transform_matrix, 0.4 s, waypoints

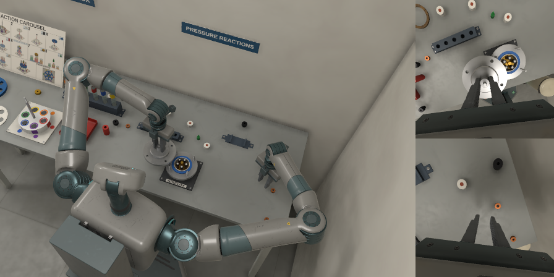R 567 -371 68, -1 1 -100, -40 -91 -1, 32. L 444 97 163, 0 0 -100, -6 -100 0, 25. Base. Camera -333 -439 1623, 52 21 -83, 46 -89 6
right matrix: 0.914 -0.405 -0.007 0.567 -0.405 -0.914 0.012 -0.371 -0.011 -0.008 -1.000 0.068; gripper: 0.032
left matrix: 0.998 -0.063 -0.005 0.444 -0.063 -0.998 0.004 0.097 -0.005 -0.003 -1.000 0.163; gripper: 0.025
base: 0.000 0.000 0.000

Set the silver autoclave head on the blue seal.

right matrix: 0.893 -0.451 -0.008 0.581 -0.451 -0.893 0.008 -0.429 -0.010 -0.003 -1.000 0.039
left matrix: 0.994 -0.109 0.003 0.464 -0.109 -0.994 0.003 0.004 0.002 -0.003 -1.000 0.159; gripper: 0.014
